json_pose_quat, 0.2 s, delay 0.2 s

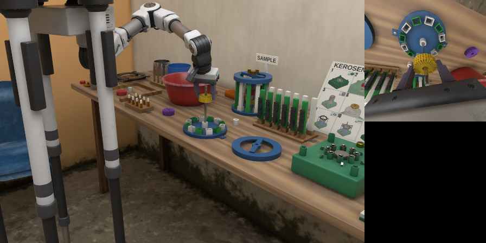R 522 -295 151, 35 7 -93, -19 98 0, 55. Base. Camera -675 -963 558, 78 51 -35, 55 -84 0
{"arm": {"position": [0.522, -0.295, 0.151], "rotation": [0.181, -0.093, 0.979, 0.017], "gripper": 0.055}, "base": [0.000, 0.000, 0.000]}

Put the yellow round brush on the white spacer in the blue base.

{"arm": {"position": [0.521, -0.297, 0.102], "rotation": [0.288, -0.107, 0.951, 0.029], "gripper": 0.054}}
